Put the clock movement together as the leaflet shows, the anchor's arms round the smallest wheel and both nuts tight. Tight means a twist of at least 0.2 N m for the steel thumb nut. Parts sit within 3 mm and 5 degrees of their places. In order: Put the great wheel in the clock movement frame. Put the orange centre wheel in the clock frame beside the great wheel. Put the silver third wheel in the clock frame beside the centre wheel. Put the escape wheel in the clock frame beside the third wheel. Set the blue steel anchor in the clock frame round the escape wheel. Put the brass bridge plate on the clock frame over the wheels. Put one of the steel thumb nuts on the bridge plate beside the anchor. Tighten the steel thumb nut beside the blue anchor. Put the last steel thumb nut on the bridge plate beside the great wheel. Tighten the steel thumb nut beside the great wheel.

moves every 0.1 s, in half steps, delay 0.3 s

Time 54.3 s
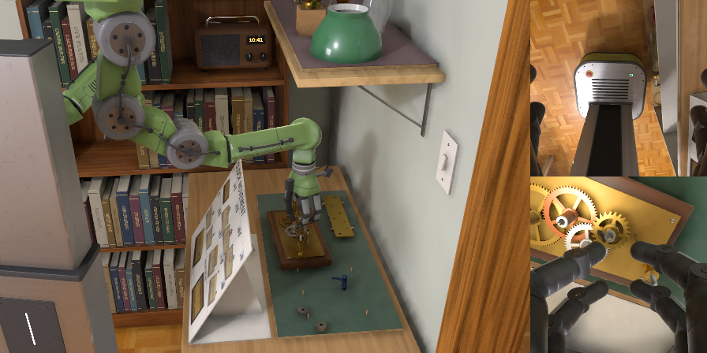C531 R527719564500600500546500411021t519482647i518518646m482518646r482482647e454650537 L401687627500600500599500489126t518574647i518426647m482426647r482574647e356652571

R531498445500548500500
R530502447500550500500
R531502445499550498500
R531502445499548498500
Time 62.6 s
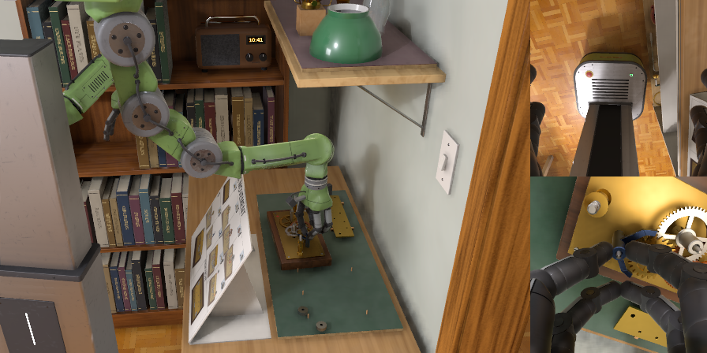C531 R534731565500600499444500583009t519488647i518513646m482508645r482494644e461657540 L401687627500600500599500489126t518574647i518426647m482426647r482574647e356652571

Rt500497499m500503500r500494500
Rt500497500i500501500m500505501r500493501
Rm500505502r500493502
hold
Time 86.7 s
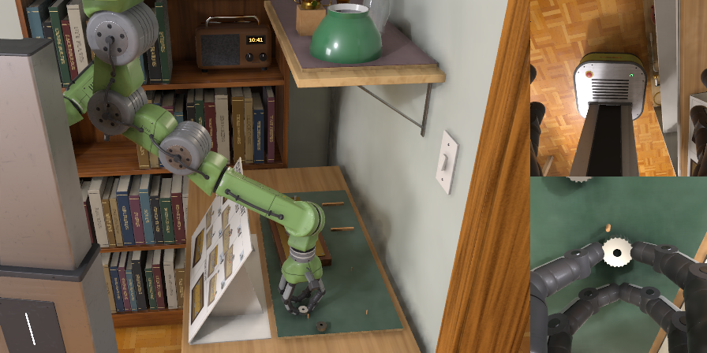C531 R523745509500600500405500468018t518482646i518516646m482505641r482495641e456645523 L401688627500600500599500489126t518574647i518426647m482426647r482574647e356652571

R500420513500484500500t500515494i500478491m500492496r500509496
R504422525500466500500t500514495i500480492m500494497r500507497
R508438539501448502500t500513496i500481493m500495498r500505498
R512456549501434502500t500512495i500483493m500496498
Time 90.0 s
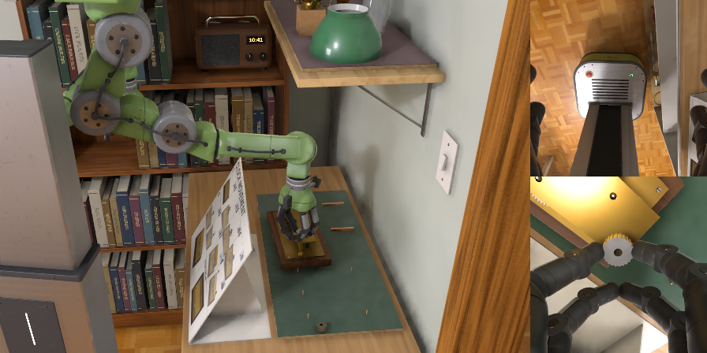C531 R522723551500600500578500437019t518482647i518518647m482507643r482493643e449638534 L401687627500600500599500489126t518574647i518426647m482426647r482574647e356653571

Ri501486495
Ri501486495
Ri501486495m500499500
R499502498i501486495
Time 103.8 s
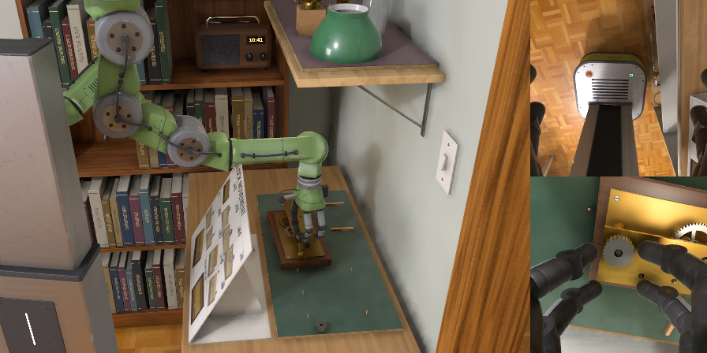C531 R528725557500600500445500584031t518477646i518523646m482523646r482477647e455647537 L401687627500600500599500489126t518574647i518426647m482426647r482574647e356652571

R481498502500386500500
R482498499500386500500
R481498495500386500500
R483498491500386500500
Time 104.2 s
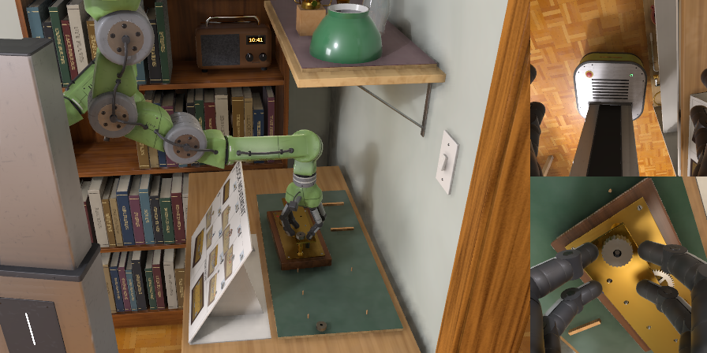C531 R525725559500600500401500516031t518477646i518523646m482523646r482477647e453645536 L401687627500600500599500489126t518574647i518426647m482426647r482574647e356652571

R483498488500388500500e489486496
R486498485500388500500e491484495
R489498483500386500500e494486495
R492498483500386500500e496488495
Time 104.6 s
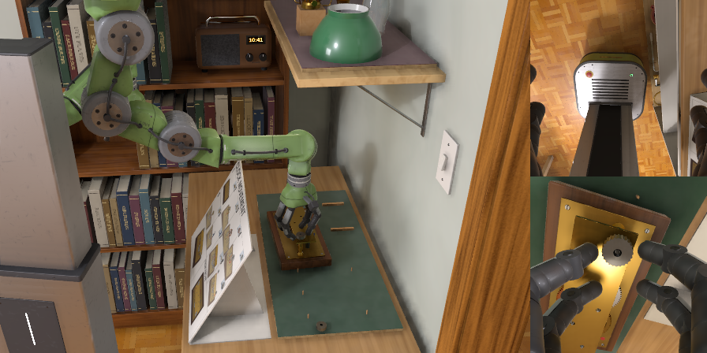C531 R522725558500600500422500437031t518477646i518523646m482523646r482477647e450643535 L401687627500600500599500489126t518574647i518426647m482426647r482574647e356652571

R495498481500386500500
R500498480500386500500
R504500482500388500500
R506498485500398500500
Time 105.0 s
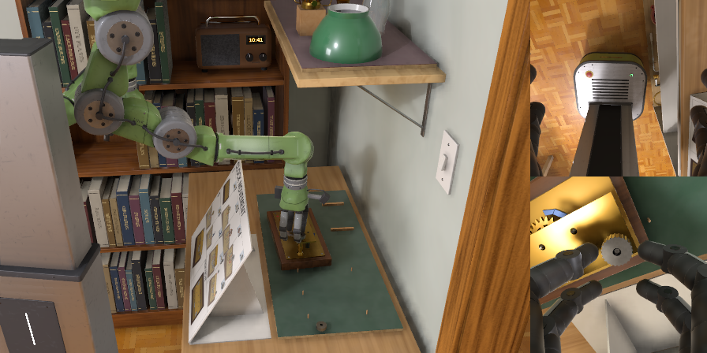C531 R520725555500600500494500400031t518477646i518523646m482523646r482477647e448641534 L401687627500600500599500489126t518574647i518426647m482426647r482574647e356652571

R506498488500414500500
R504498492500442500500
R501498494500474500500
hold
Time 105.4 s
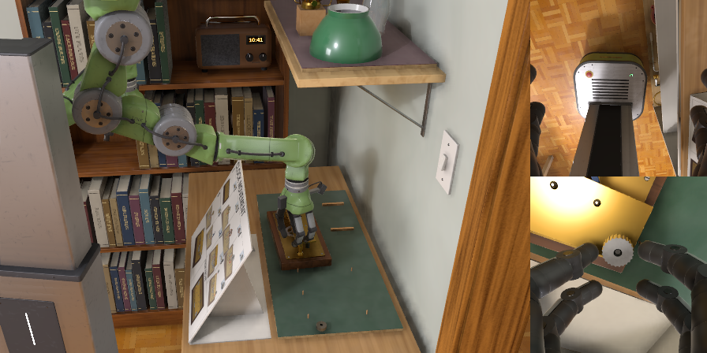C531 R521725552500600500566500425031t518477646i518523646m482523646r482477647e449639534 L401687627500600500599500489126t518574647i518426647m482426647r482574647e356652571

hold
R497498500
Rt500505500i500495500m500496500r500505500
Rt500509500i500491500
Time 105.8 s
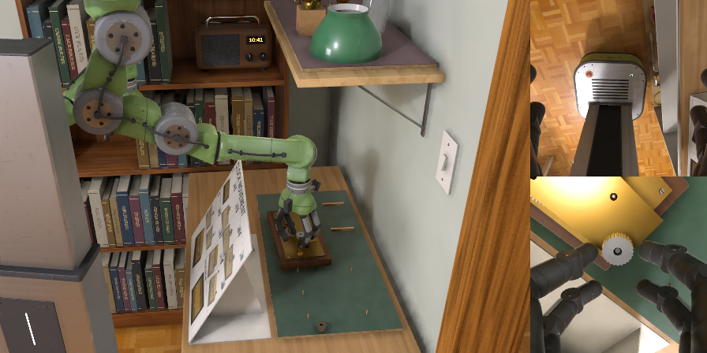C531 R522725551500600500579500438031t518477646i518523646m482523646r482477647e450639534 L401687627500600500599500489126t518574647i518426647m482426647r482574647e356652571

Rt500504500i500496500m500496500r500505500
Rt500501500i500499500m500496500r500505500
Rt500499500i500501500m500496500r500505500
Rm500496500
Rt500505499i500493498m500495499r500506498
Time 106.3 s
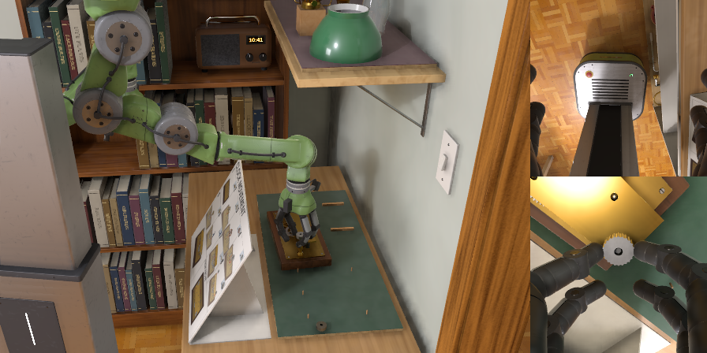C531 R521725551500600500579500438022t518481647i518520647m482519646r482482647e450639534 L401687627500600500599500489126t518574647i518426647m482426647r482574647e356652571

R499498498t500516494i500477491m500481492r500520491
Rt500525488i500465482m500469483r500531482
Rt501525488i500465482
R497498500502514499500t501523489i500468484m500480489r500520489
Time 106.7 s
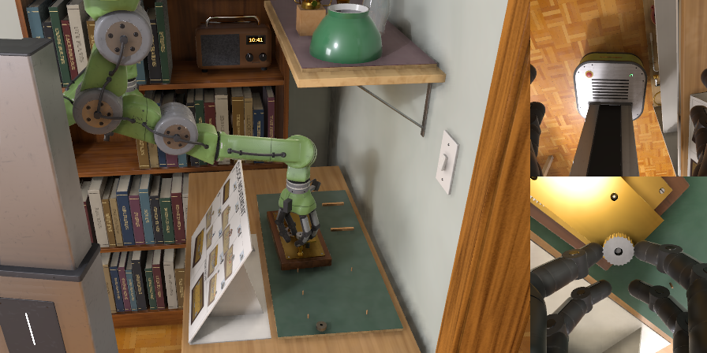C531 R521725551500600500579500438021t518482647i518519646m482514646r482488646e450639534 L401687627500600500599500489126t518574647i518426647m482426647r482574647e356652571

R494496502502540499500t501521491i500471486m500482491r500517491
R491496507500570500500t500519492i500473488m500484492r500515492
R491498512500594500500i500474489m500485493r500514493e497504502
R494498515500608500500t500518493i500475490m500487494r500513494
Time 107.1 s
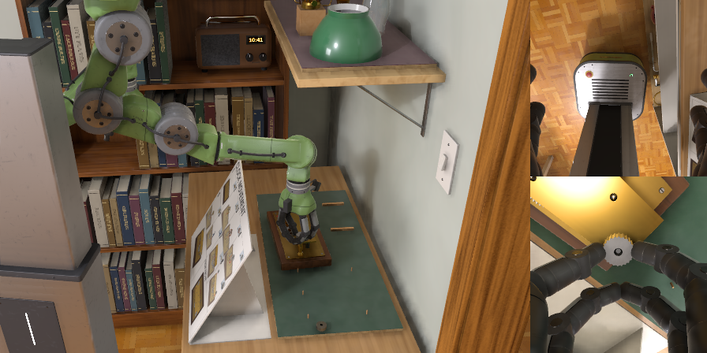C531 R521725551500600500574500432018t519483646i518517646m482506642r482496642e449639534 L401687627500600500599500489126t518574647i518426647m482426647r482574647e356652571

R497496515500612500500t500517493i500476490m500488494r500512494
R499498516500612500500t500516493i500477490r500511494
R502498516500612500500t500515494i500479491m500490495r500510495
R505498514502614499500i500480492m500491496r500509496
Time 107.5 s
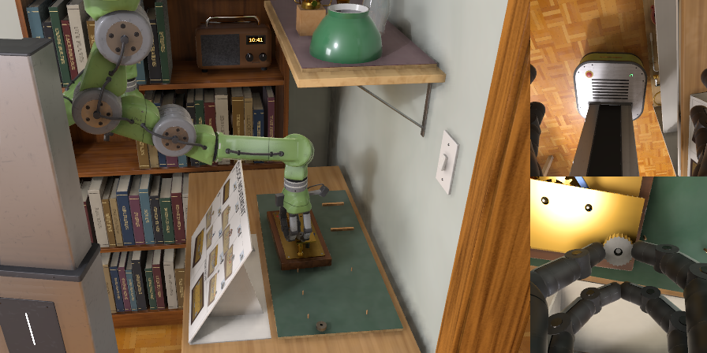C531 R520725554500600500513500401018t518483646i518517646m482507643r482496643e448641535 L401687627500600500599500489126t518574647i518426647m482426647r482574647e356652571

R509498511502614499500t500514494i500481492r500508496
R512498509500612500500m500492496
R512498506500612500500t500513495i500482493r500507497
R514498502500612500500e516502505
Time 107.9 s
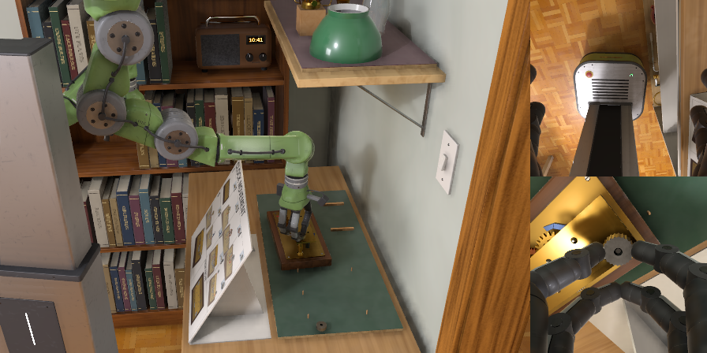C531 R521725558500600500436500423019t518483647i518518647m482507643r482496643e449644535 L401687627500600500599500489126t518574647i518426647m482426647r482574647e356652571

R514498499500614500500m500492497
R514498495500614500500
R514498492500612500500
R511498489500612500500
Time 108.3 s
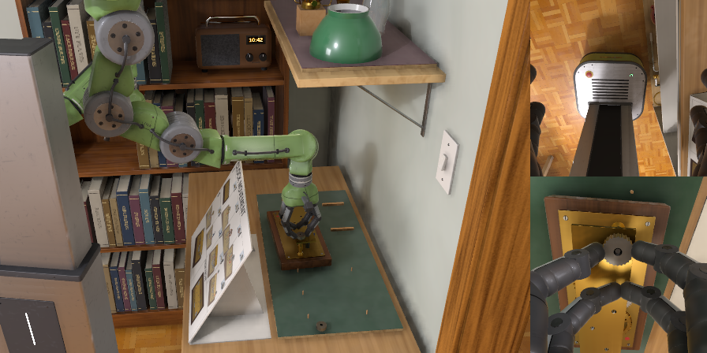C531 R524725559500600500400500495019t518483647i518518647m482507643r482495643e453645536 L401687627500600500599500489126t518574647i518426647m482426647r482574647e356652571

R509498485500612500500i500483494m500493497r500506497
R507498482500612500500
R502498480500612500500t501512496m500494497
R500498480500614500500
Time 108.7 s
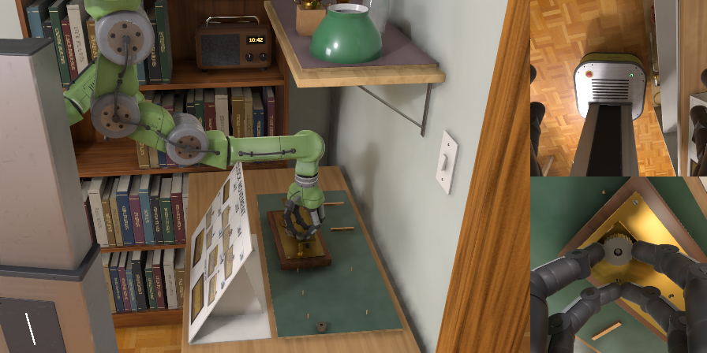C531 R528725558500600500429500570019t518483647i518518647m482507644r482495643e455647536 L401687627500600500599500489126t518574647i518426647m482426647r482574647e356652571

R495498481500614500500
R492498481500612500500t500511496i500484494m500495498r500505498
R489498483500612500500i500485494m500496498r500504498e494504495
R486498485500612500500t500510496r500503498
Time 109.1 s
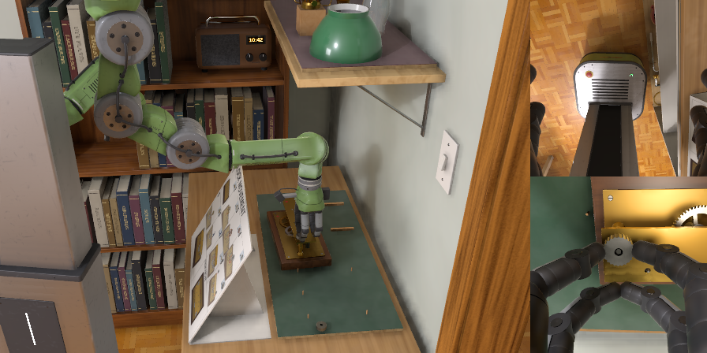C531 R529725554500600500504500600019t518483647i518518647m482507644r482495643e455650535 L401687627500600500599500489126t518574647i518426647m482426647r482574647e356652571

R483498488500612500500i501486494m500497498
R484498489501602502500i501486495r500503499
R485498494501586502500m500496498
R489498496500558500500t500505498i500492497m500498499r500502499
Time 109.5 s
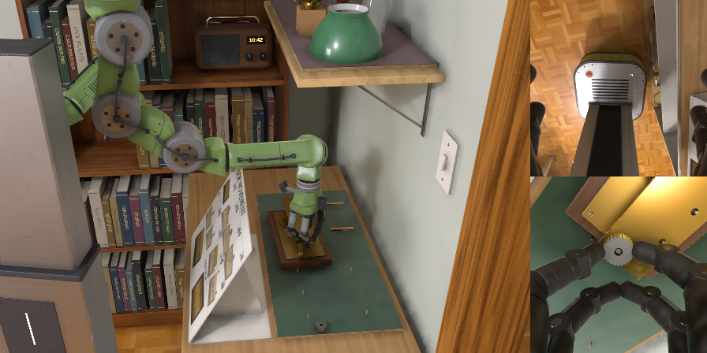C531 R527725551500600500576500565019t518483647i518518647m482508644r482495643e452651534 L401687627500600500599500489126t518574647i518426647m482426647r482574647e356652571

R493498498500526500500t500499500i500499500m500499500r500500499
R497498500500506500500i500501500m500501500r500499500
Rt500498500i500501500m500502500r500498500
Rt500498500i500502500m500503500r500498500
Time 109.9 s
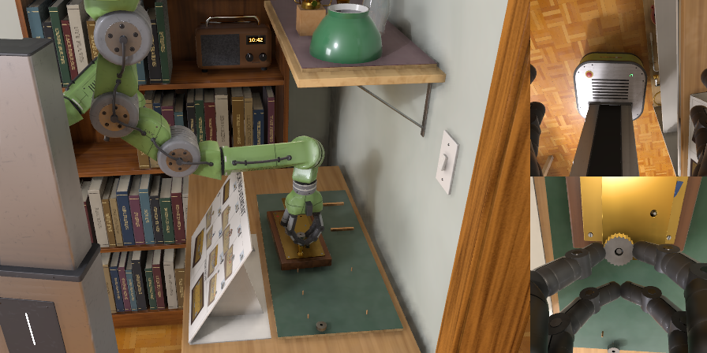C531 R525725550500600500599500517020t518483647i518519647m482508643r482495643e450653534 L401687627500600500599500489126t518574647i518426647m482426647r482574647e356652571

Rt500497500i500502500m500503500r500497500
Rt500495500i500505500m500509502r500489502
Rt500497500i500503500m500510503r500487503
Ri500501500m500510503r500488503
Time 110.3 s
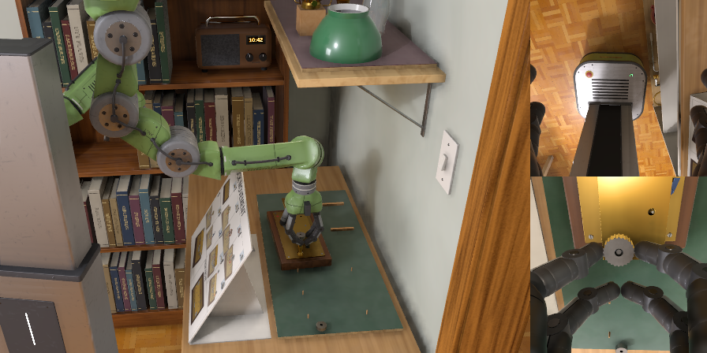C531 R525725550500600500599500516025t518480647i518521647m482510643r482493643e450653534 L401687627500600500599500489126t518574647i518426647m482426647r482574647e356652571

hold
R499498498500486500500r500496501
R504498499500460500500m500502500
R510498503502430499500
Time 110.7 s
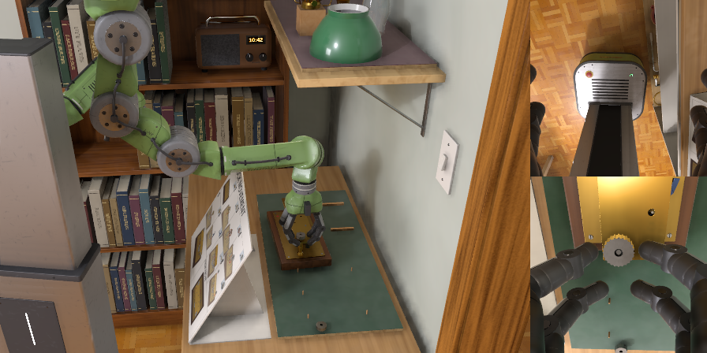C531 R525725550500600500599500516031t518476647i518524647m482520646r482480646e450653534 L401687627500600500599500489126t518574647i518426647m482426647r482574647e356652571

R512498506502406499500
R510498510500394500500
R510496513500390500500e516482508
R505496514500388500500e513482507
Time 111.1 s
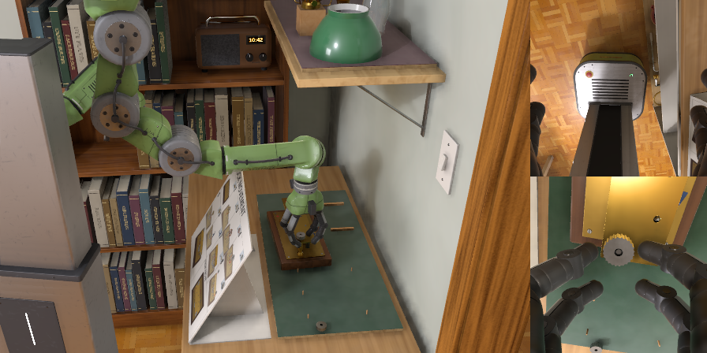C531 R527725551500600500586500551031t518476647i518523647m482522647r482478647e452652534 L401687627500600500599500489126t518574647i518426647m482426647r482574647e356652571

R501498514500388500500e509486505
R499498516502388499500e505490506
R497498515502388499500e504490505
R493498513500388500500
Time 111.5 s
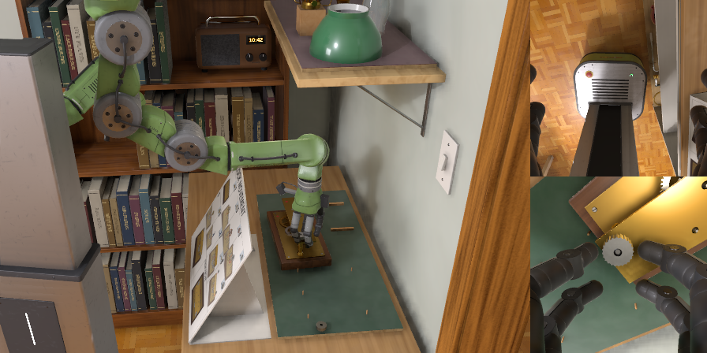C531 R529725554499600500522500597031t518476647i518523647m482523647r482478647e455649536 L401687627500600500599500489126t518574647i518426647m482426647r482574647e356652571

R488498514500390500500
R487498513502390499500
R483498508502388499500
R484496505500388500500
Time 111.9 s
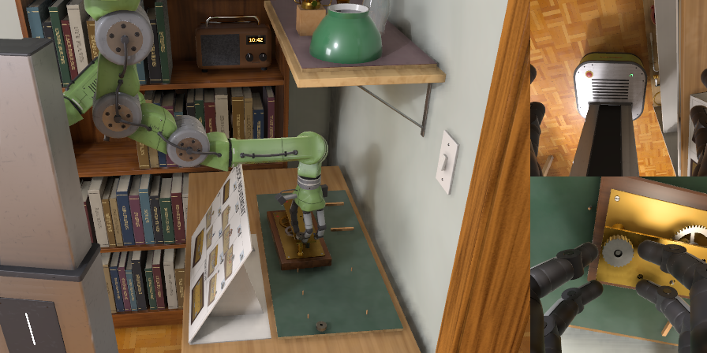C531 R528725557500600500444500583031t518476647i518523647m482523647r482478647e455647537 L401687627500600500599500489126t518574647i518426647m482426647r482574647e356652571

R481498502500388500500
R482498499500388500500e489486499
R481498495500390500500e488484497
R483498491500390500500e486488495
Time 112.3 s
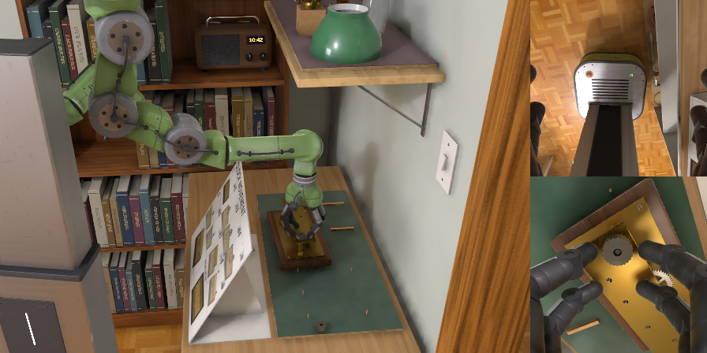C531 R525725559500600500401500515031t518476647i518523647m482523647r482478647e453646536 L401687627500600500599500489126t518574647i518426647m482426647r482574647e356652571

R483500488500388500500e488490494
R487498487502388499500
R489498486502388499500
R492498483500388500500
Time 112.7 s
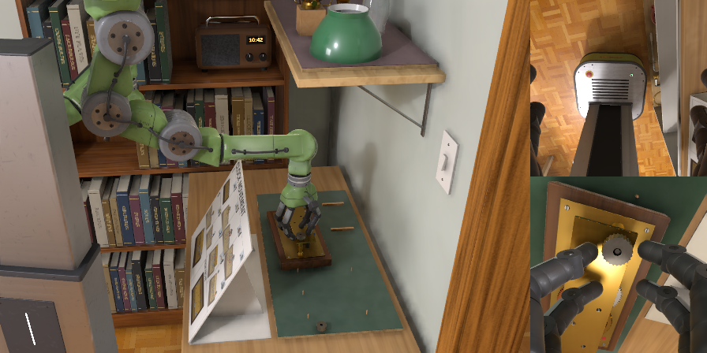C531 R522725558500600500421500438031t518476647i518523647m482523647r482478647e450643536 L401687627500600500599500489126t518574647i518426647m482426647r482574647e356652571

R495498481500390500500
R501498482500390500500
R502500480500388500500
R505498484500398500500e509484498
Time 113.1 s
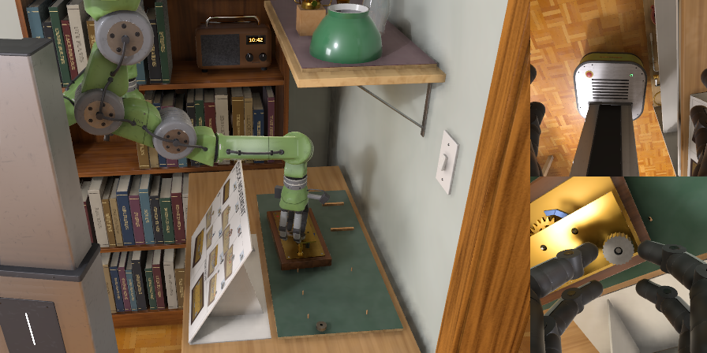C531 R520725555500600500492500400031t518476647i518523647m482523647r482478647e448641534 L401687627500600500599500489126t518574647i518426647m482426647r482574647e356652571

R506498488500416500500e510484500
R502498493500444500500
R499498496500474500500
R498498497
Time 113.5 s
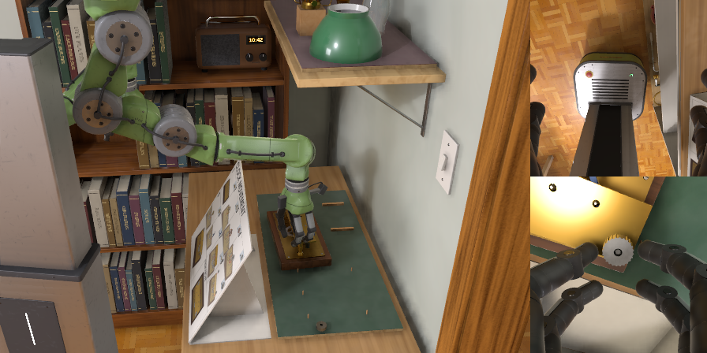C531 R521725552500600500563500423031t518476647i518523647m482523647r482478647e450638534 L401687627500600500599500489126t518574647i518426647m482426647r482574647e356652571

hold
R499498498
Rt500506500i500494500m500495500r500505500
hold
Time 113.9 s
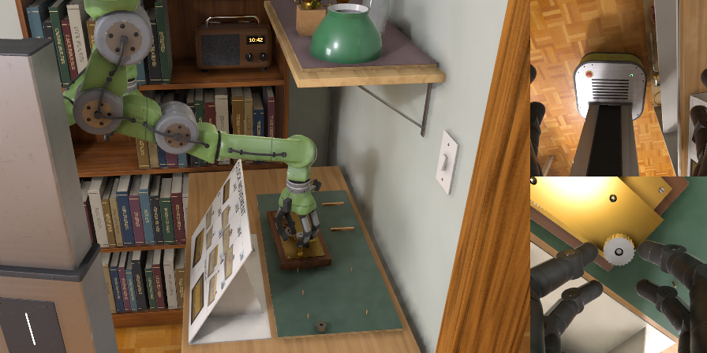C531 R521725551500600500576500435031t518476647i518523647m482523647r482478647e450638534 L401687627500600500599500489126t518574647i518426647m482426647r482574647e356652571

Rt500506500i500494500m500495500r500505500
Rt500505499i500494499m500495500r500505500
Rt500506498i500492497m500494498r500506498
Rt500515494i500479491m500482492r500518492
Rt500522490i500468484m500473486r500527486
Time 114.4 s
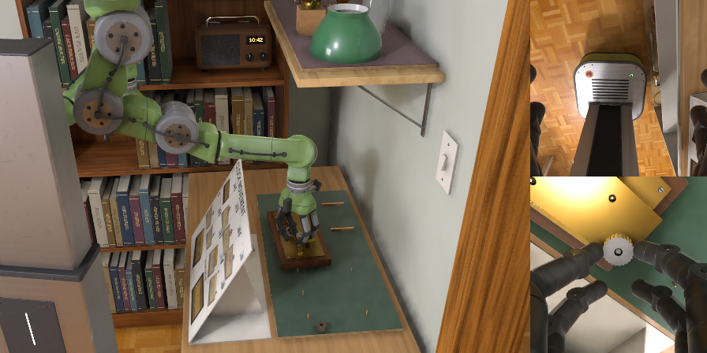C531 R521725551500600500576500435021t518482647i518519648m482517647r482483647e450638534 L401687627500600500599500489126t518574647i518426647m482426647r482574647e356652571

Rt500520490i500471485m500479489r500521489
R496498501502514499500t500520492i500472487m500486494r500514494
R494496505502542499500t500518492i500474488m500488495r500512495
R492496509500574500500t501517493i500475489m500489495r500511495
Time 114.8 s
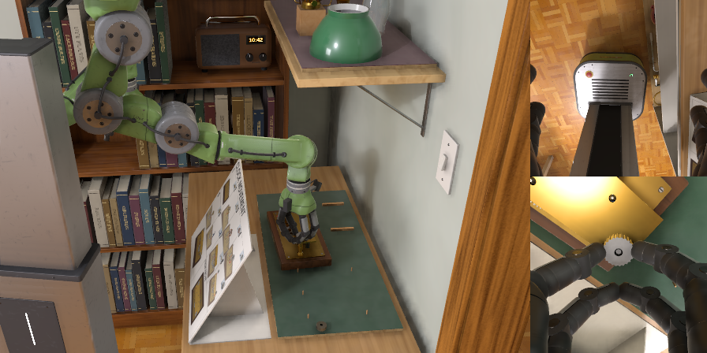C531 R521725551499600500576500435018t518483647i518517647m482506642r482495642e450638534 L401687627500600500599500489126t518574647i518426647m482426647r482574647e356652571

R491498512500602500500t501516493i500476490m500491495r500509495
R494498515500616500500t501515494i500478491m500492496r500508496
R496498518500620500500i500479492m500493497r500507497
R501498517500620500500t500514495
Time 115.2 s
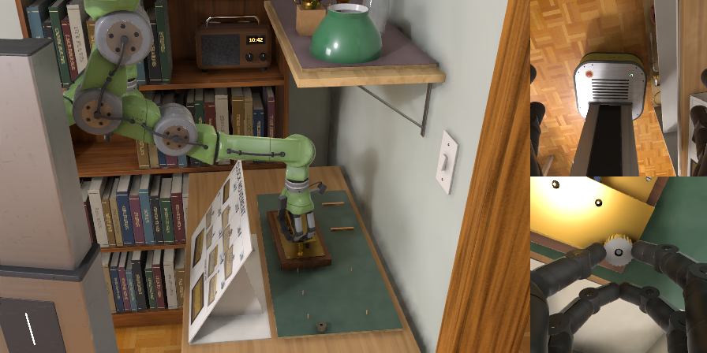C531 R520725553500600500536500407018t518483647i518518647m482506642r482495642e449640534 L401687627500600500599500489126t518574647i518426647m482426647r482574647e356652571

R505498516500620500500i500480492m500494497r500506497
R508498514500620500500t500513495e511508507
R511498511500620500500i500481493m500495498r500505498e513506507
R513498507500620500500t500512495i500482493m500496498r500504498e515508506
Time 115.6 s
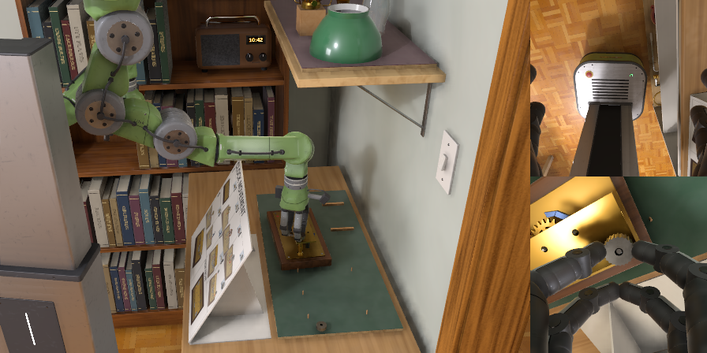C531 R521725557500600500451500413019t519483647i518518647m482506643r482494643e449643535 L401687627500600500599500489126t518574647i518426647m482426647r482574647e356652571

R515496503500620500500e515508506
R516498501500620500500t500511496m500496499r500503499e515506503
R515498496500620500500i500483494
R514498492500620500500
